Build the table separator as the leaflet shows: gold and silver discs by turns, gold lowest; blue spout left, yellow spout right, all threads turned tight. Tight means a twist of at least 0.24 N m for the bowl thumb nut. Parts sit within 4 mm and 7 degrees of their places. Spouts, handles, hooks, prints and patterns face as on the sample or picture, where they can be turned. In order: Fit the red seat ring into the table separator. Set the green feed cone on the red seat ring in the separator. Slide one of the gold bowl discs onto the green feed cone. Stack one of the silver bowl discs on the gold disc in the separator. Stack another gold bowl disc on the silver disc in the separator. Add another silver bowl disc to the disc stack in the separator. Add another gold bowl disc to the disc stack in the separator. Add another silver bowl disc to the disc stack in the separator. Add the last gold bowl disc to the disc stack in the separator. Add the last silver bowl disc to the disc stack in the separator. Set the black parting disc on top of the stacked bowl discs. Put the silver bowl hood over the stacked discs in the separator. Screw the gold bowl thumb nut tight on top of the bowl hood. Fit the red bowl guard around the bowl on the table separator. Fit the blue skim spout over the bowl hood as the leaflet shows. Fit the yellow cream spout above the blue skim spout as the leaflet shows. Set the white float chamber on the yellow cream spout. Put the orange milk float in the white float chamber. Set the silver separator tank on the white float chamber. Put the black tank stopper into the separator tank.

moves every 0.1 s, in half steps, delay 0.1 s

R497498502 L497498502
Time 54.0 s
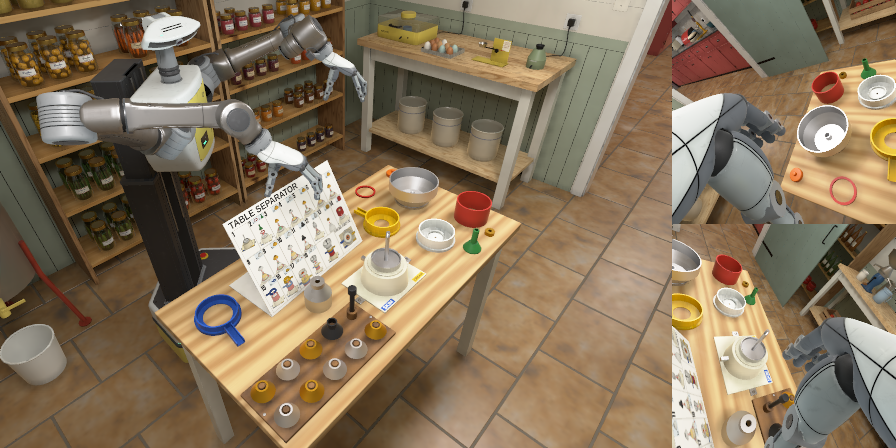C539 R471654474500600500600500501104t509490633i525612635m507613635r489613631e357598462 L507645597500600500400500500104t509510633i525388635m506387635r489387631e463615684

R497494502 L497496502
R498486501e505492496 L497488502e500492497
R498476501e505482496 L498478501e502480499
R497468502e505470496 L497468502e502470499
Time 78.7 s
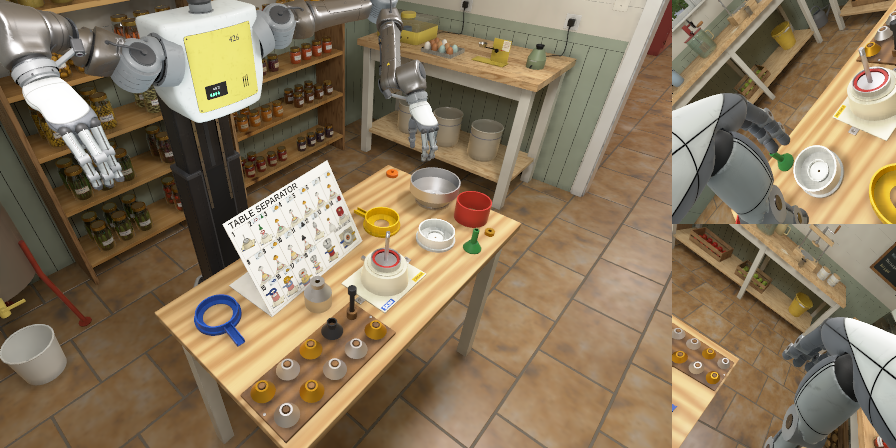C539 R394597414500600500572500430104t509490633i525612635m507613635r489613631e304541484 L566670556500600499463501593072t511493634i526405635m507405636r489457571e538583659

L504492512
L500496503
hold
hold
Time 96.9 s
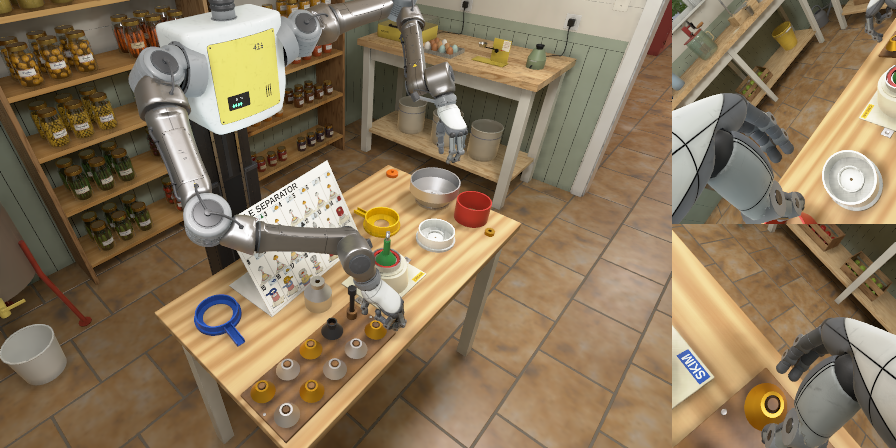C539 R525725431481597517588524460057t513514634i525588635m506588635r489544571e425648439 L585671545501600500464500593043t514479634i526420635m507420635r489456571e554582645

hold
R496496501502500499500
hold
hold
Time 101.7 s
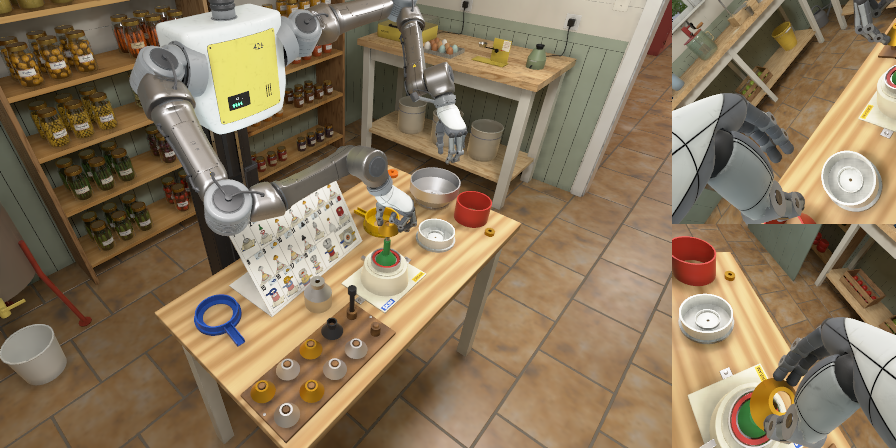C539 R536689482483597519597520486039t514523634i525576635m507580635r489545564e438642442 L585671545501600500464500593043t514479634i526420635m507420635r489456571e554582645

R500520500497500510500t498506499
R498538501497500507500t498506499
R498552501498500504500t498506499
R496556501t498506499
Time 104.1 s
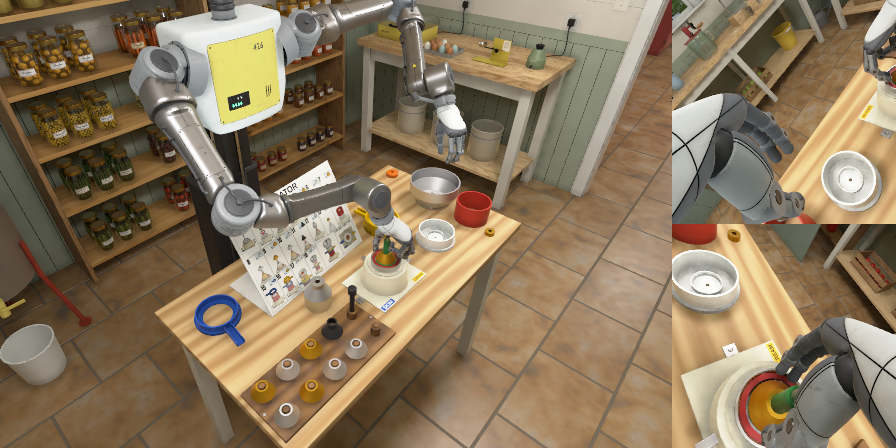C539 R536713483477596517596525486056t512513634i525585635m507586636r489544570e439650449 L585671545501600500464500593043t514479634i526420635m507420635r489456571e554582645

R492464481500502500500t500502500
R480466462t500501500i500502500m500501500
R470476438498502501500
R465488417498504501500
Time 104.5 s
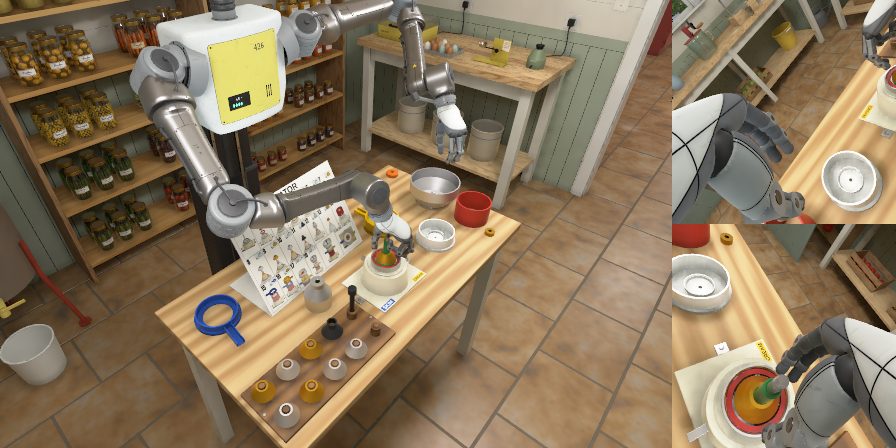C539 R533707474477596516596525484056t513515634i525587635m507587636r489544571e435647443 L585671545501600500464500593043t514479634i526420635m507420635r489456571e554582645

R462496409
R460500408500502500500e460478462
R460500408
R462502409497502500500
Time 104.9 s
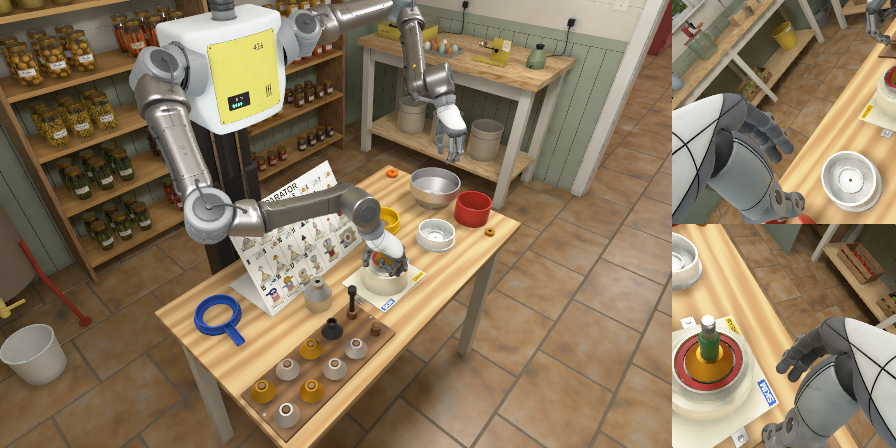C539 R525707454478596517595525482056t513515634i525587635m507587636r489544571e425643435 L585671545501600500464500593043t514479634i526420635m507420635r489456571e554582645

R460506410
R460510410498502501500
R462514409500504500500
R463522411499504498500
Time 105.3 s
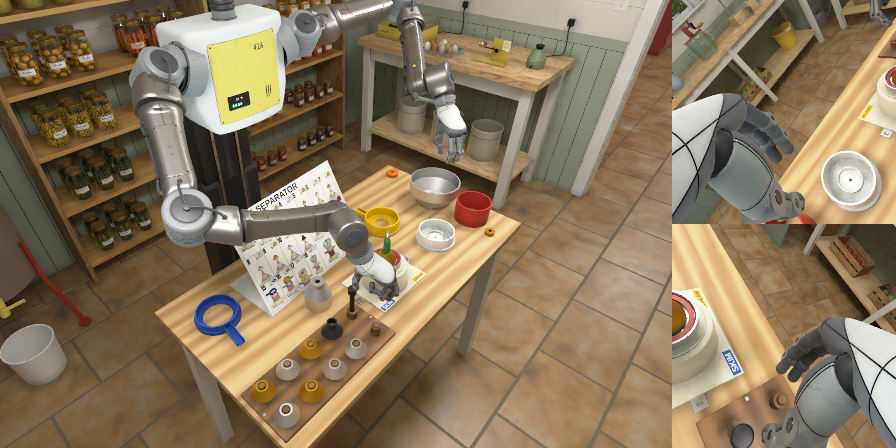C539 R518709434478596516595525480056t513515634i525587635m507587636r489544571e417640430 L585671545501600500464500593043t514479634i526420635m507420635r489456571e554582645

R464534415497502500500
R468546429497502500500
R474556447497504500500
R482554468497504500500
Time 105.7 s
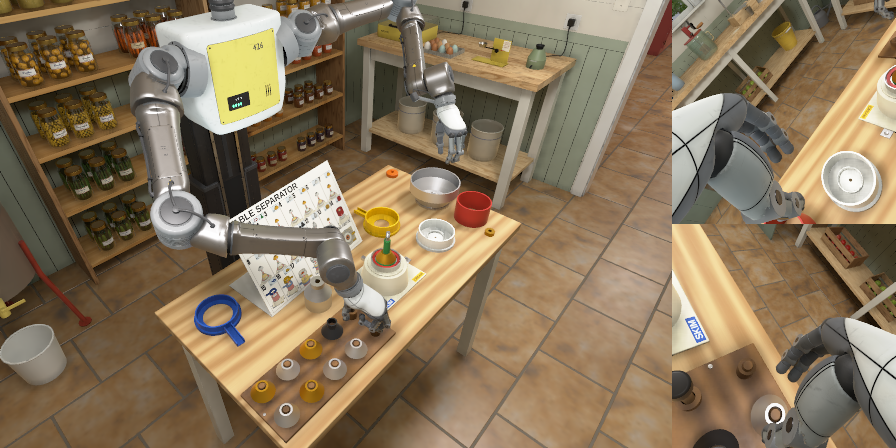C539 R512719418478596516594525478056t513515634i525587635m507587636r489544571e414642430 L585671545501600500464500593043t514479634i526420635m507420635r489456571e554582645

R491542487e514510509
R495524496e512504506
R497508500
hold
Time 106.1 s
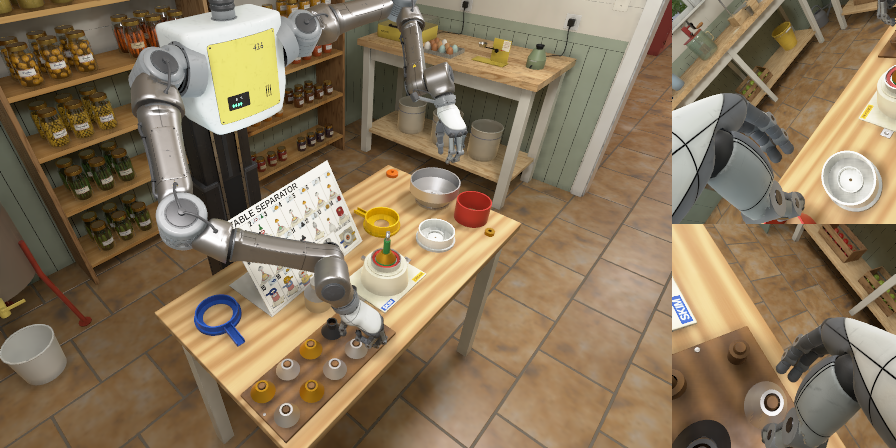C539 R511726416478596515594525477056t513515634i525587635m507587635r489544571e415643431 L585671545501600500464500593043t514479634i526420635m507420635r489456571e554582645

hold
R497506500498502501500
R497518500
R498528501
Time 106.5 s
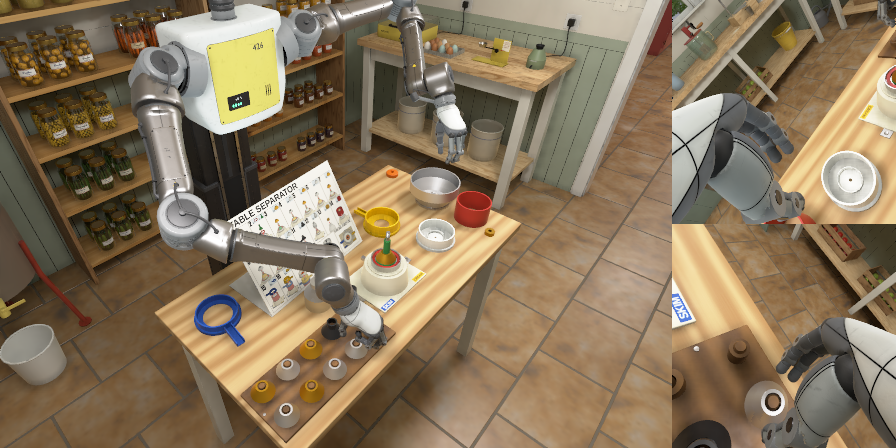C539 R511728416478596515594525476056t513515634i525587635m507587636r489544571e416644432 L585671545501600500464500593043t514479634i526420635m507420635r489456571e554582645

R500532503499500498500
R498528501
R498518501t500502500i500498500m500498500
R498508501t501505500i500495500m500495500
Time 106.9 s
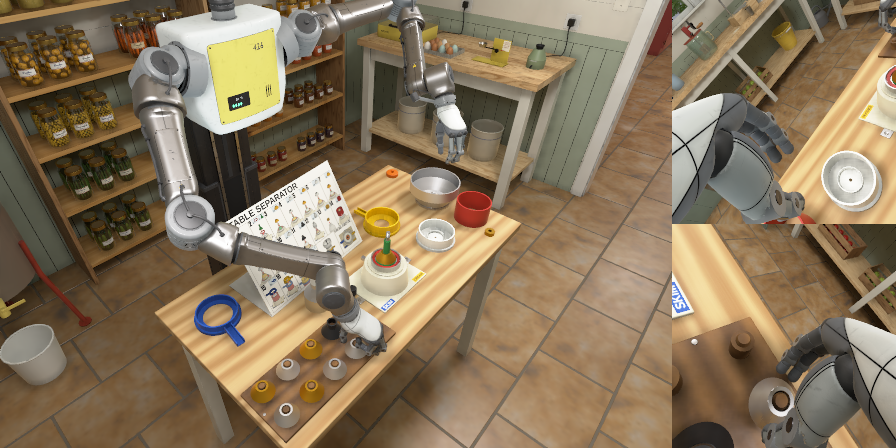C539 R511734417478597514594525476056t513515634i525587635m507587636r489544571e418647435 L585671545501600500464500593043t514479634i526420635m507420635r489456571e554582645

R497504500m500495500
Rt501504500i500495500m500495500
Rt501504500i500495500m500495500
Rt500499500i500495500m500499500
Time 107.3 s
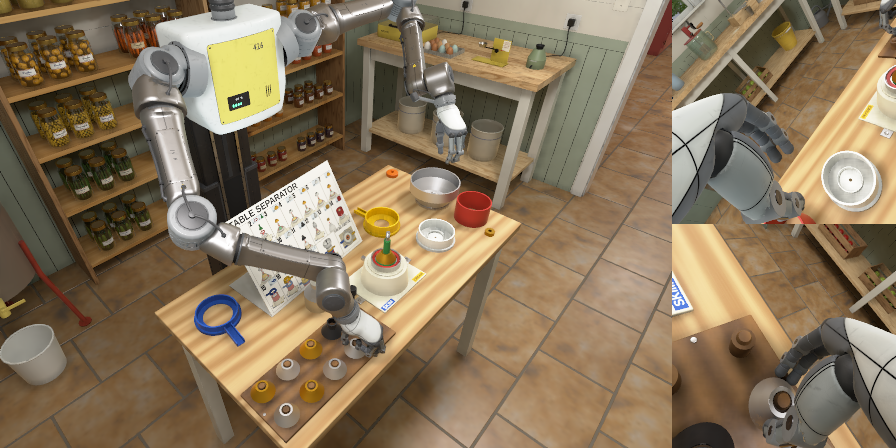C539 R511734416478597514594525476045t513519634i525580635m507581636r489544571e418647435 L585671545501600500464500593043t514479634i526420635m507420635r489456571e554582645

Ri500495500
Ri500495500
Ri500495500
Rt500504500i500499500m500498500
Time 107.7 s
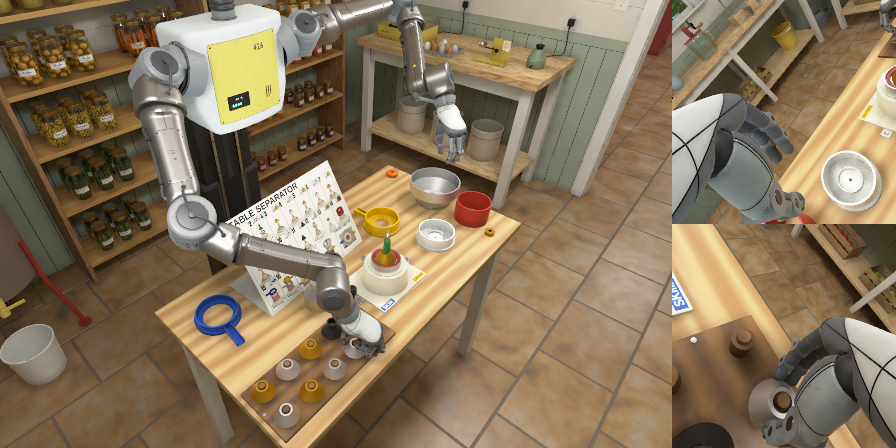C539 R511734416478597514594524476044t513518634i526575636m507581636r489544571e418647435 L585671545501600500464500593043t514479634i526420635m507420635r489456571e554582645

Rt501507499i500499499m500496499r500500497
Rt501507499m500497499
Rt500507499i499497499m500497499r500500497
R497496500t500506500r500500497
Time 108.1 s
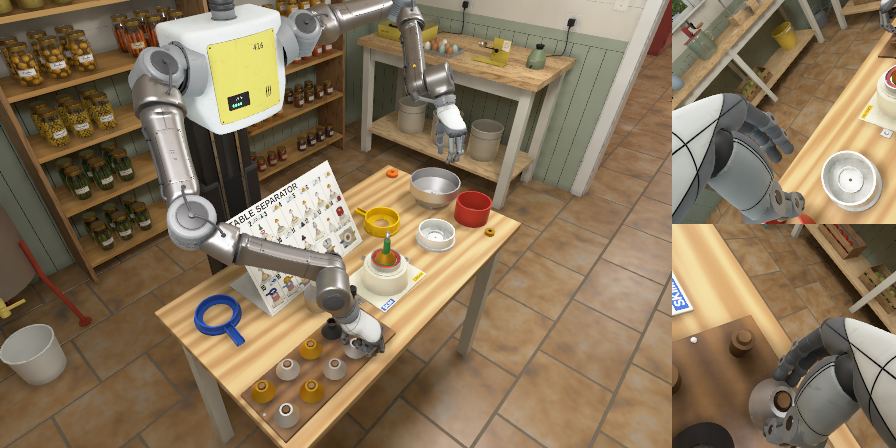C539 R511734416478597514594524476041t514520634i526575635m507579635r489544568e418647435 L585671545501600500464500593043t514479634i526420635m507420635r489456571e554582645

R497488500t500506500r500500497
R498476501t500505500r500501497
R497460502t500505499i500497500m500496499
R498448504
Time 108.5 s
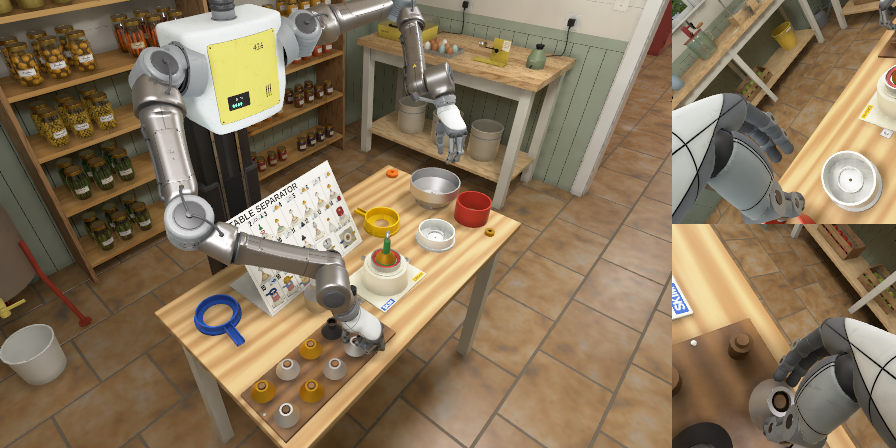C539 R511730417478597514594524476040t514520634i525575635m507579635r489545565e416646433 L585671545500600500464500593043t514479634i526420635m507420635r489456571e554582645

R502434513502500499500
R509422526503500498500t500506499r500501499
R514420544t500506500i500498500
R519424560503500498500t500506500e503478488
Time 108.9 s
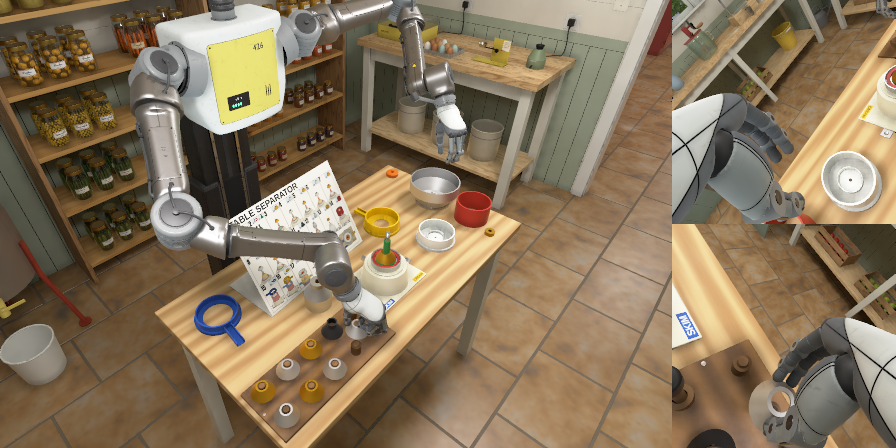C539 R513714422480597515594523476040t514520634i526574635m507579635r489546564e413641429 L585671545501600500464500593043t514479634i526420635m507420635r489456571e554582645

R523432570t499506499e513482493
R527438574503498498500t499506499e522488499
R529446581t499506499
R530450582502500499500t499506499
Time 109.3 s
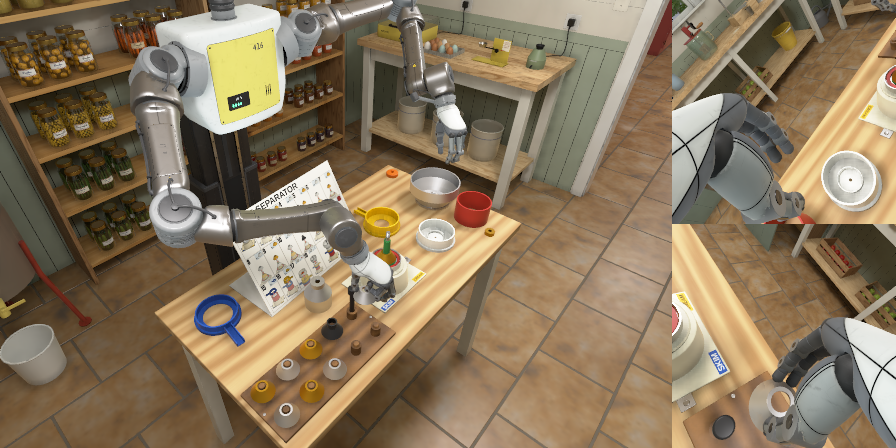C539 R519701438482597516595522477040t514521634i526574635m507579635r489546564e416638429 L585671545500600500464500593043t514479634i526420635m507420635r489456571e554582645

R531454584502500499500t499506499
R530454587503500498500t499506499
R530456587t499506499
R529458585502500499500t499506499
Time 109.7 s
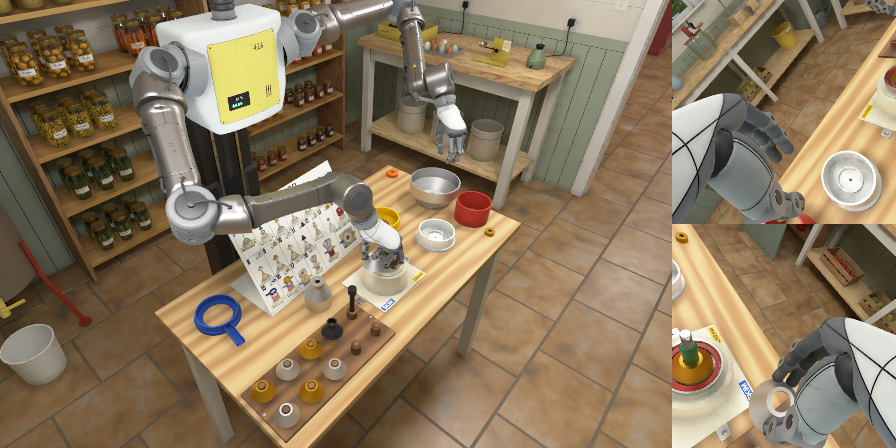C539 R526691457483597517595521477039t514521634i526574635m507579635r489546564e424639432 L585671545501600500464500593043t514479634i526420635m507420635r489456571e554582645

R532462588t499506499
R532468588503498498500t499505499e556498526
R530484582t499505499e548502529
R524500571503500498500t499506499e541512532
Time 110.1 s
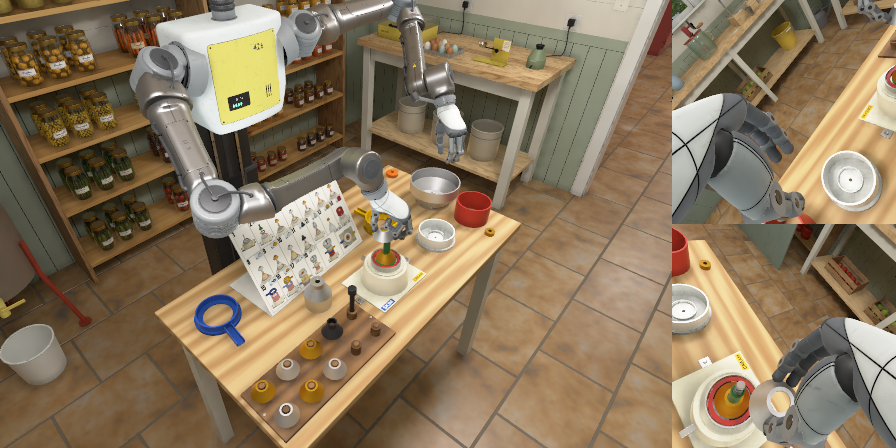C539 R534685476484597519595520478040t514520634i526574635m507579635r489546564e435639438 L585671545501600500464500593043t514479634i526420635m507420635r489456571e554582645

R514512547502500496500t499504500i500499500m500498500r500499500e523516525
R504518519502500496500t499504500r500499501
R498512504t499504500
Rt499504499m500497499r500500501
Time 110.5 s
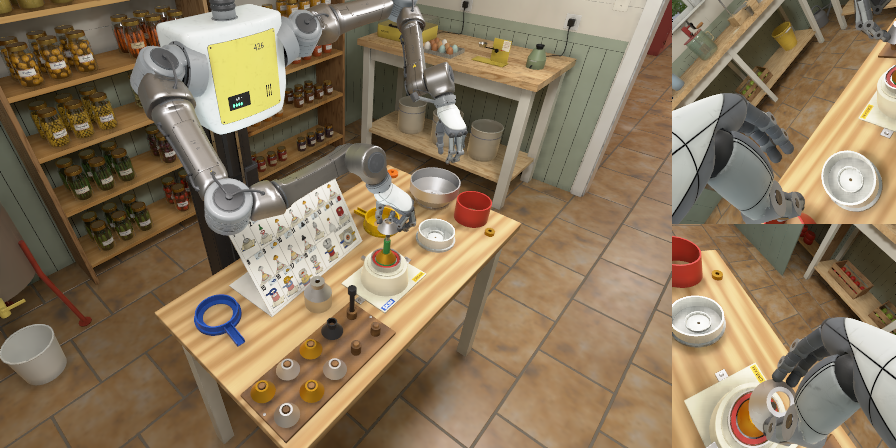C539 R536688482485597520596519478040t514521634i526574636m507579636r489545564e437642441 L585671545501600500464500593043t514479634i526420635m507420635r489456571e554582645

Rt499505499i499497499m500495499
Rt499505499
R497500500t499506499
R499502498504500502500t499506499
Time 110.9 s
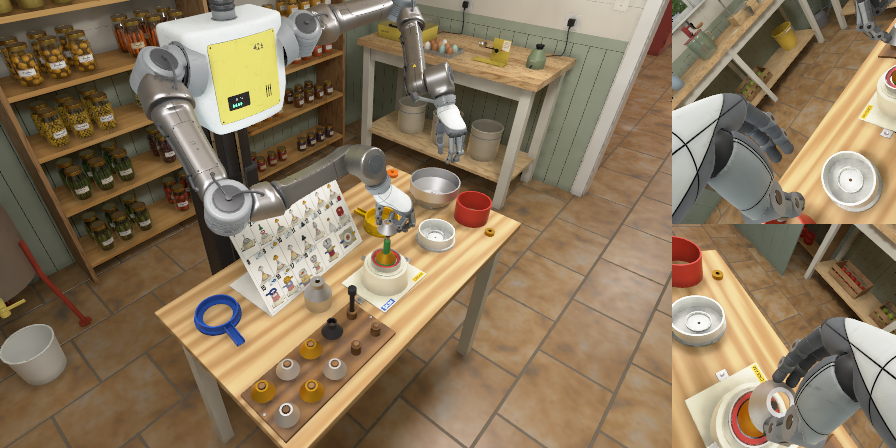C539 R536688482486597520596519478039t514520634i525573635m507578636r489545565e437642441 L585671545501600500464500593043t514479634i526420635m507420635r489456571e554582645

R500508497505500504500t499506499i500499500
R500526497505500504500t499506499
R499546498t499506499
R497556500t499506499
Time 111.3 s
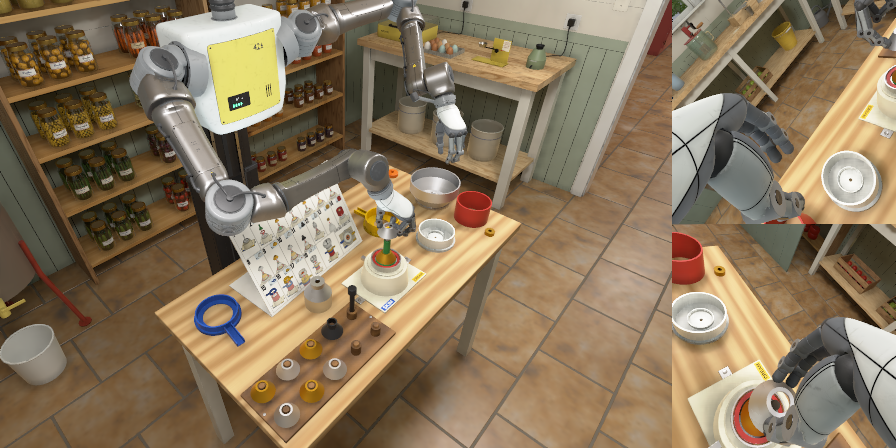C539 R537694482483596523595522479039t514521634i526573635m507579636r489545565e437644443 L585671545501600500464500593043t514479634i526420635m507420635r489456571e554582645

R497554500500500500500t498506499
R497540500t498506499
R497530500t498506499
R496532501t498506499
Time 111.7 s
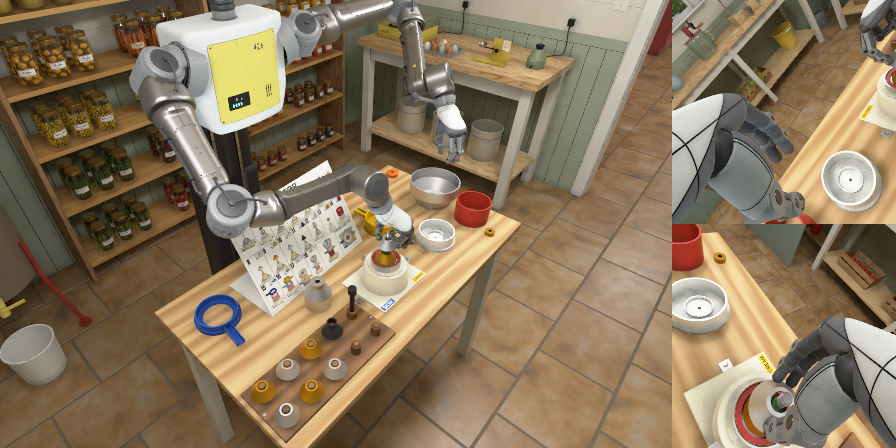C539 R537704482482596523595523479039t514521634i526573635m507579636r489545565e437648446 L585671545501600500464500593043t514479634i526420635m507420635r489456571e554582645

R496536501t498506499
R497534500t498506499
R497532500t498506499
R498524501t498506499
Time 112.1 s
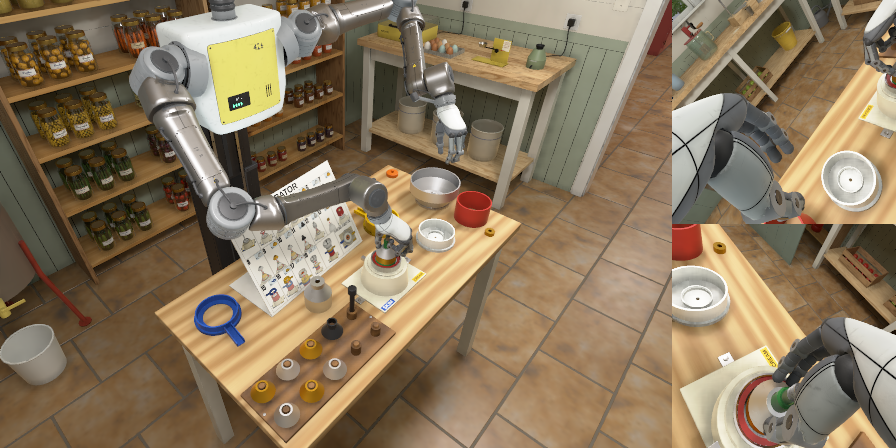C539 R537712482482596523595523479039t514521634i526573635m507579636r489545565e436652448 L585671545501600500464500593043t514479634i526420635m507420635r489456571e554582645

R497514500t499504500m500497499
R497506500t500501500i500499500m500499500
R497506500t500499500i500501500m500501500
hold
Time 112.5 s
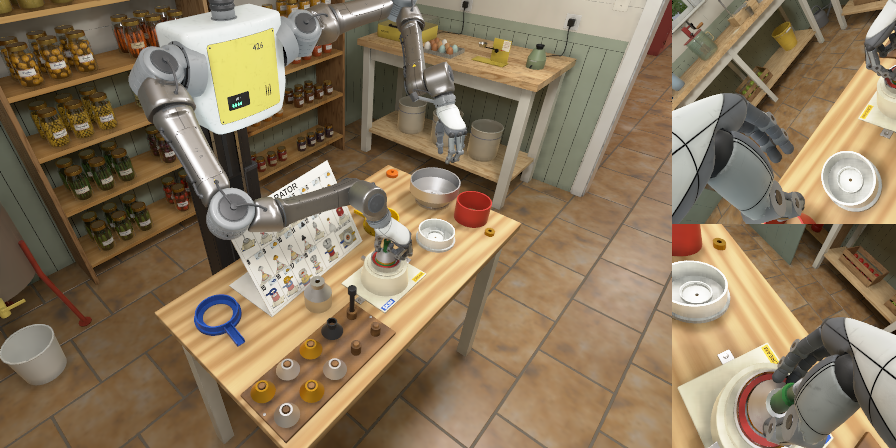C539 R537714482483596523595522479040t513519634i526573635m507579636r489545565e436653449 L584671545501600500464500593043t514479634i526420635m507420635r489456571e554582645

Ri500502500m500502500
Rt500499500i500502500
Rt500498500i500504500m500503500
Rt499495500i500508500m500505500r500499502
Ri500509500r500499504
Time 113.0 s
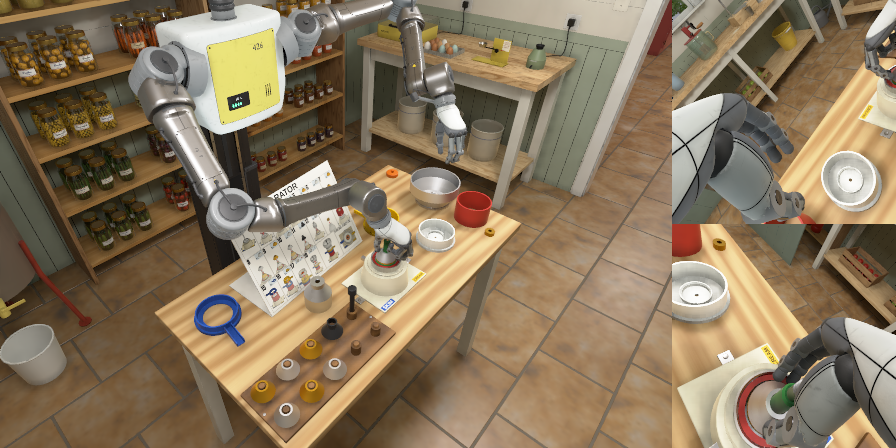C539 R537714482483596523595522479047t513517634i526577635m507582636r489545565e436653449 L585671545501600500464500593043t514479634i526420635m507420635r489456571e554582645

Ri500506500m500502499r500499505
hold
R496494501r500500503
R496482501t500501500e507486493
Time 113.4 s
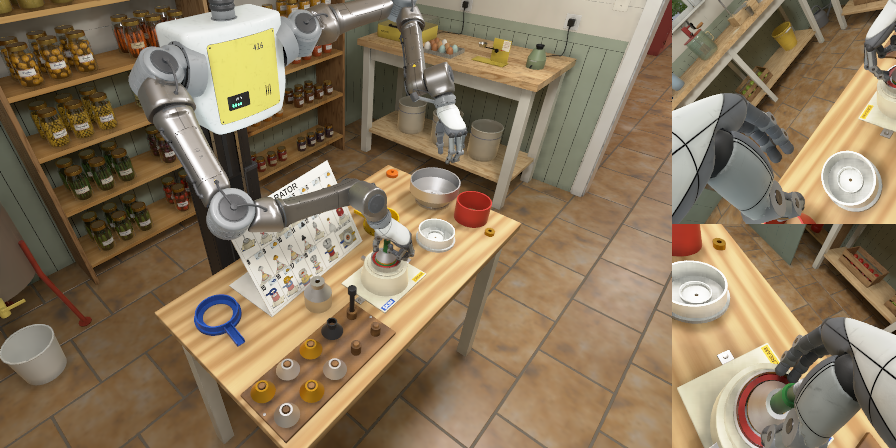C539 R537714482483596524595522479056t512513634i526584635m507585635r489544570e436653449 L585671545501600500464500593043t514479634i526420635m507420635r489456571e554582645

R497462500t500502500
R496444498498498501500t500500499i500502500m500502500
R483432487498496501500t500499500i500503500m500503500
R471422469498494501500t500501500
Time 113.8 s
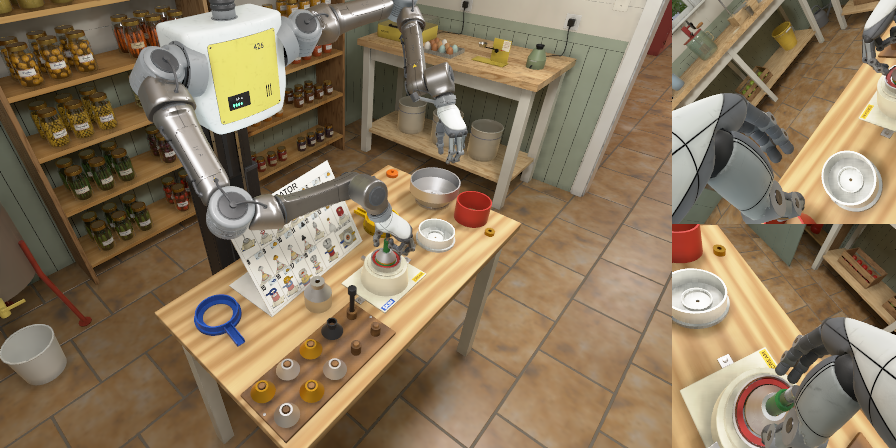C539 R536705482482596523595522479055t513514634i526585635m507586635r489544571e435648444 L585671545500600500464500593043t514479634i526420635m507420635r489456571e554582645

R454434450497494502500
R440458435497494502500t500501500
R433482425497494502500
R429500423498494501500e434478456
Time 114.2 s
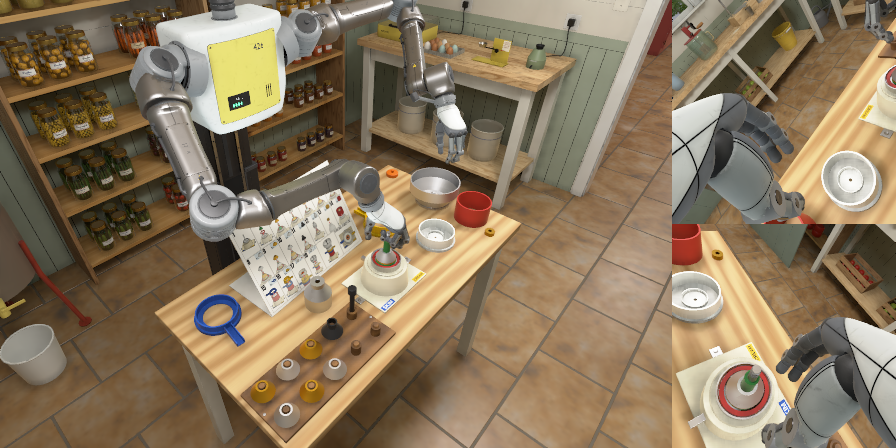C539 R526694470481596519596522483057t513514634i526587635m507588635r489544571e424641434 L585671545500600500464500593043t514479634i526420635m507420635r489456571e554582645

R431512424498496501500
R433520425498496501500
R433522425498496501500
R432524426498496501500
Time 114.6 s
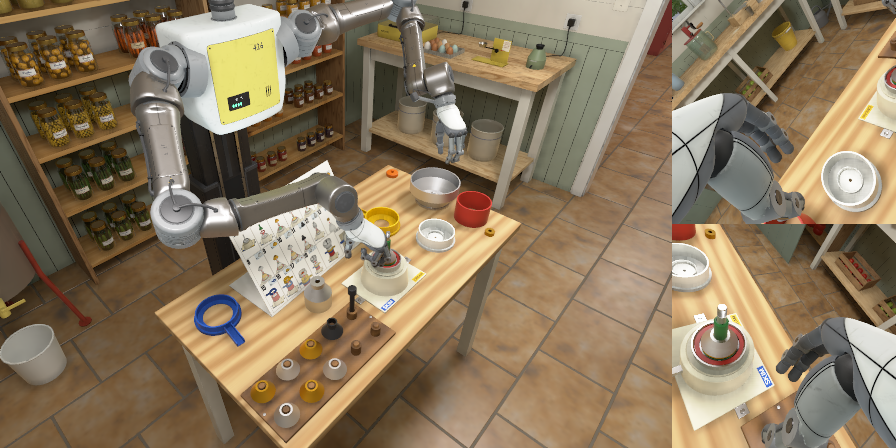C539 R512697453480596517596523486057t513514634i526587635m507588635r489544571e408639427 L585671545500600500464500593043t514479634i526420635m507420635r489456571e554582645

R432524426497496502500
R432526426
R433530425498496501500
R435534426498496501500
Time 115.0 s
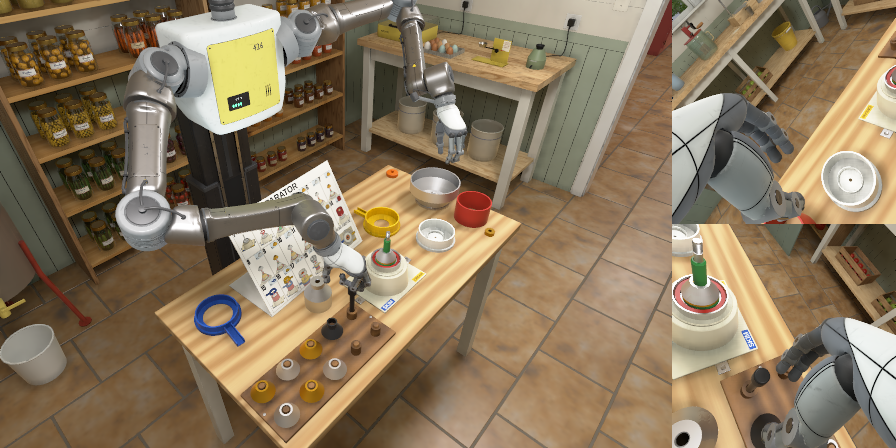C539 R498703436478596515596523488057t513514634i526587635m507588635r489544571e395636423 L585671545501600500464500593043t514479634i526420635m507420635r489456571e554582645

R436542432498496501500e461488494
R443552438497496502500
R454560450496496501500
R464568464496496501500
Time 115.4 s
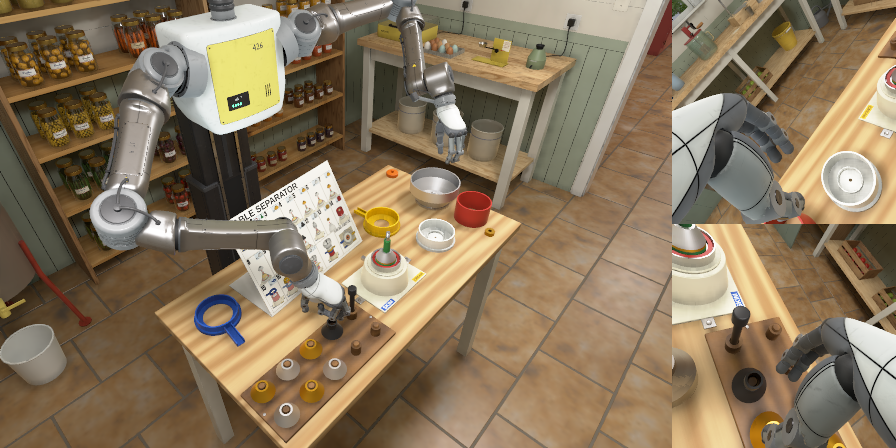C539 R485713421477596513597524491057t513514634i526587635m507588635r489544571e387635423 L584671545501600500464500593043t514479634i526420635m507420635r489456571e554582645

R478558479497496500500
R489540491
R496520498498498501500
hold
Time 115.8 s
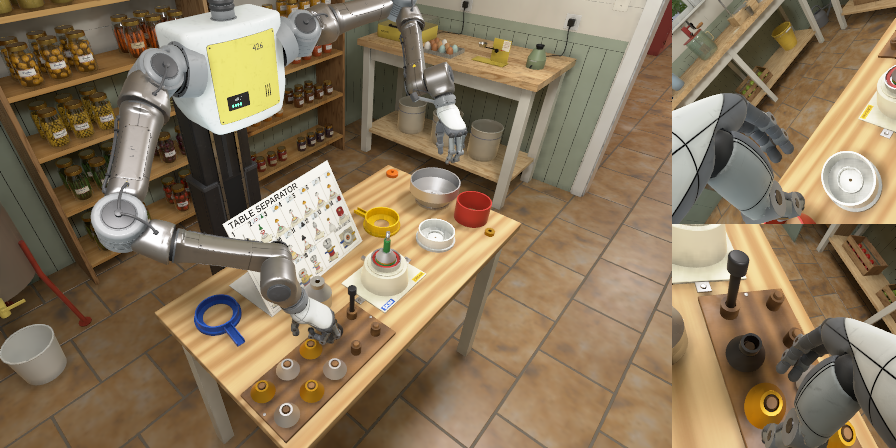C539 R481725417476597511597524493057t513514634i526587635m507588635r489544571e387639425 L585671545501600500464500593043t514479634i526420635m507420635r489456571e554582645

hold
hold
hold
R500508500
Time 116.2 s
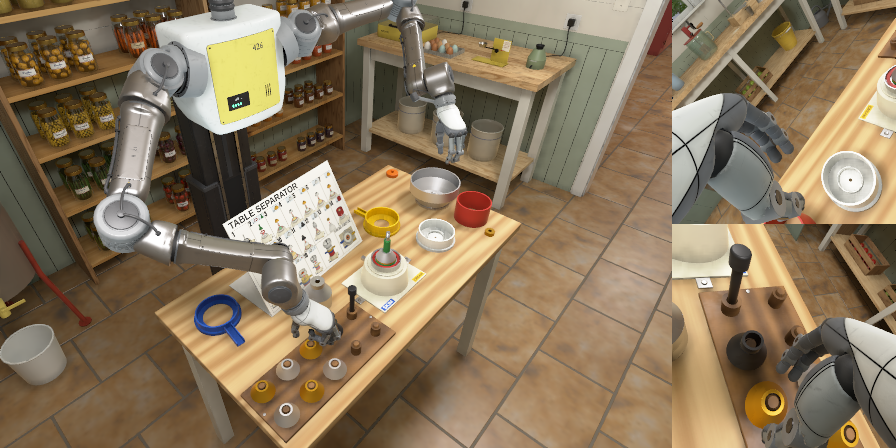C539 R481725417476596510597525493057t513514634i526587635m507588635r489544571e387639425 L585671545501600500464500593043t514479634i526420635m507420635r489456571e554582645

R500520500
R500530500500500497500
R500536500
R498530501
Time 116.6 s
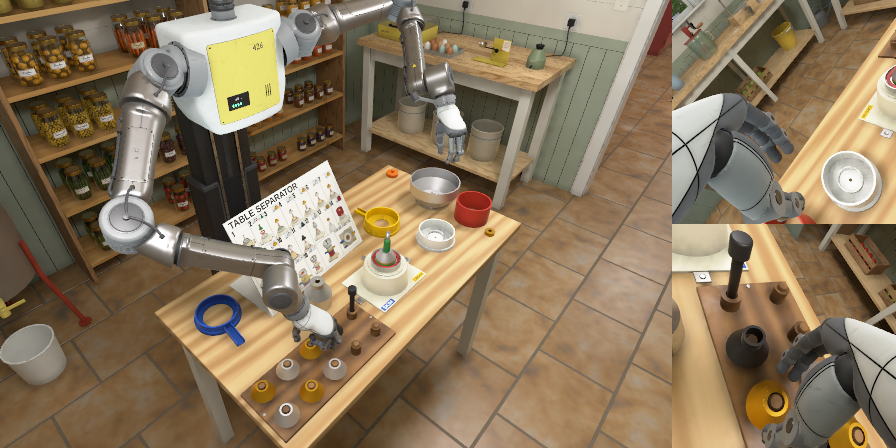C539 R482731417477597511597524493057t513514634i526587635m507588635r489544571e389642427 L585671545501600500464500593043t514479634i526420635m507420635r489456571e554582645

R498520501t500502500i500498500m500499500
R498510501t501505500i500495500m500495500
R498504501
Rt501504500i500495500m500495500
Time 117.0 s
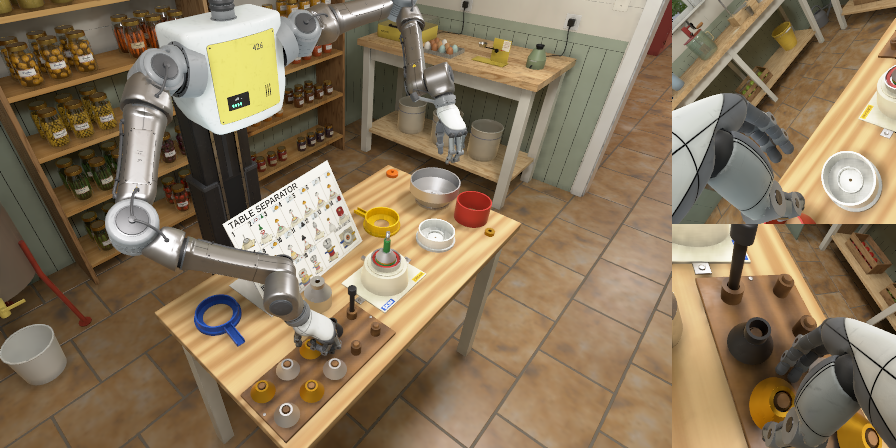C539 R482734417477597511597524493049t513518634i526583635m507584635r489544571e390644428 L585671545501600500464500593043t514479634i526420635m507420635r489456571e554582645

Rt501504500i500495500m500495500
Ri500495500m500495500
Rt500499500i500495500m500501500
Ri500495500m500501500
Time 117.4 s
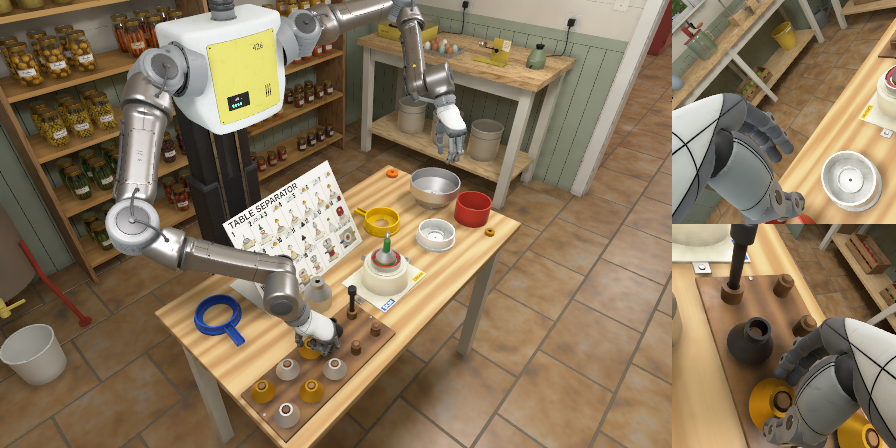C539 R482734417477597510597524493043t513519634i526578635m507580635r489544571e390644428 L585671545501600500464500593043t514479634i526420635m507420635r489456571e554582645

Ri500495500
Rt500505500i500499500m500497500r500500499
Rt501509499m500496499r500500497
Rt501508499
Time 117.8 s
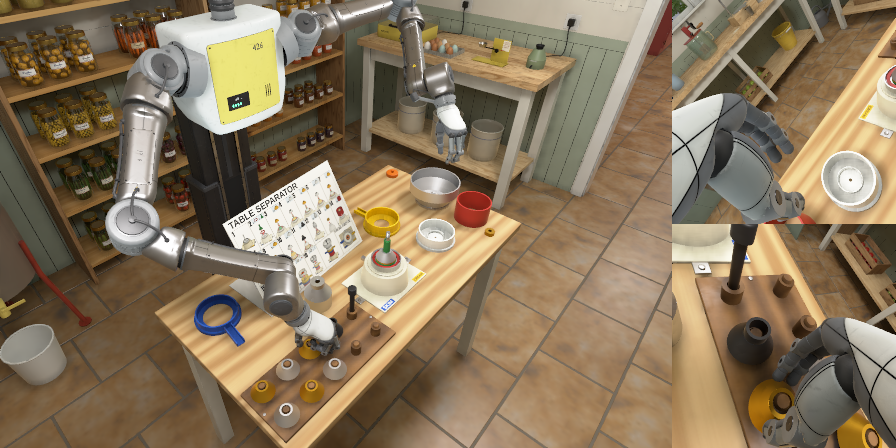C539 R482734417477597510597524493042t513520634i526576636m507580635r489544570e390644428 L585671545501600500464500593043t514479634i526420635m507420635r489456571e554582645

Rt501507499i499498499m500497499r500500497
R498498501i499496499m500497500r500500497
R498488501t500506500r500500497 L497498500
R497474500t500506500i500497500r500500497
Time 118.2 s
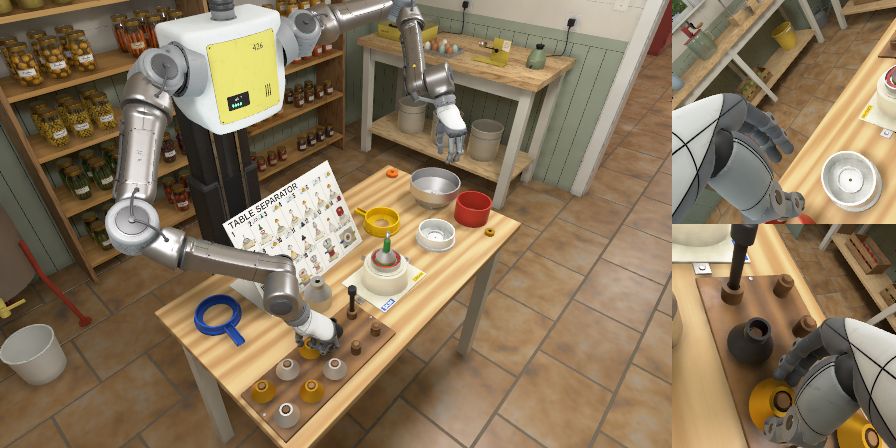C539 R482733417477597510597524493039t514521634i525575635m507580635r489544566e390644428 L585671545501600500464500593043t514479634i526420635m507420635r489456571e554582645

R497460500
R500450503t500505499m500496499r500501498
R508434514502502499500t500504499r500501500
R518422524t500504499e502466482
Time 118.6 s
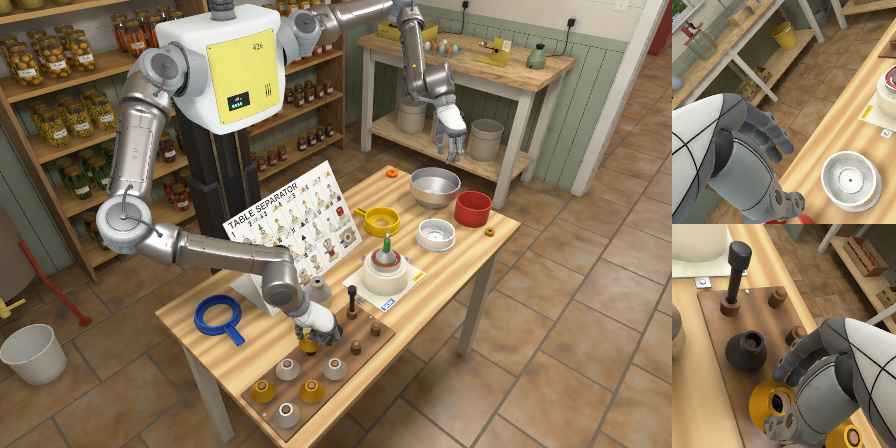C539 R483723418478597511597523493039t514522634i526574635m507580636r489545564e387639425 L584671545501600500464500593043t514479634i526420635m507420635r489456571e554582645

R531422539503500498500t500504500
R543428553t500505500
R552436561t500506499m500496499
R555444566502500499500t500507499i500498500m500495499
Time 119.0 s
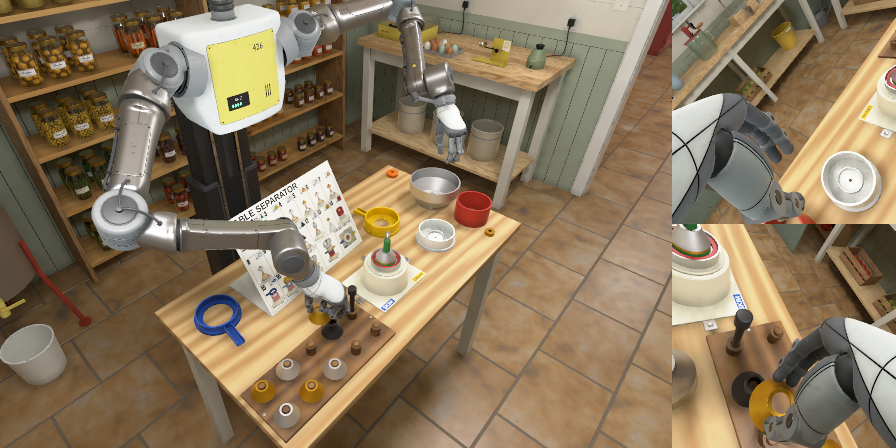C539 R492707429479597512597522493039t514521634i526574635m507579636r489545565e391635423 L584671545501600500464500593043t514479634i526420635m507420635r489456571e554582645

R559450571503500498500t500507499r500500499
R557456572t500507499
R558460574t500507499
R558462574503500498500t500507499
